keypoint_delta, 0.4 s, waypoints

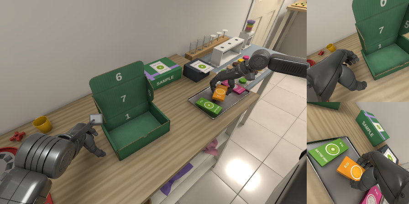R 320 550 625, 0 100 0, -90 0 44, 50, tips 16 15 124, 21 80 125, 4 80 125, -12 79 122, -28 90 109. L -196 447 273, 29 94 19, 56 -1 -83, 69, tips 15 -5 124, 21 -89 125, 4 -89 125, -12 -89 121, -27 -87 110. Base. Camera 585, -3 70 71, 100 4 0

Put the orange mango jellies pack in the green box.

R446444463481500496519500503t500513498i500492499m500495499r500497500l500500500 L499500498502501503501500502t501500500i500500500m500500500r500499500l499497499 B500500500
